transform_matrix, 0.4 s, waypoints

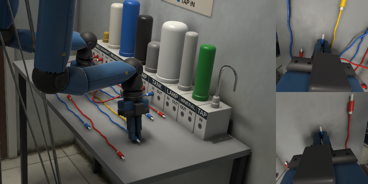R 335 -206 22, 0 -25 -97, -100 1 0, 12. L 340 246 23, 0 26 -97, 100 0 0, 12. Base. Camera -353 -1219 684, 52 77 -38, 85 -53 9
right matrix: -0.009 -1.000 -0.003 0.335 -0.967 0.009 -0.253 -0.206 0.253 0.001 -0.967 0.022; gripper: 0.012
left matrix: -0.001 1.000 0.003 0.340 0.965 0.001 0.262 0.246 0.262 0.003 -0.965 0.023; gripper: 0.012
base: 0.000 0.000 0.000

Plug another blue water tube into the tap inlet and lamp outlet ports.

right matrix: 0.366 -0.925 0.103 0.363 -0.894 -0.381 -0.236 -0.226 0.257 -0.005 -0.966 0.100; gripper: 0.000
left matrix: 0.381 0.918 0.112 0.367 0.887 -0.397 0.234 0.203 0.259 0.010 -0.966 0.101; gripper: 0.001
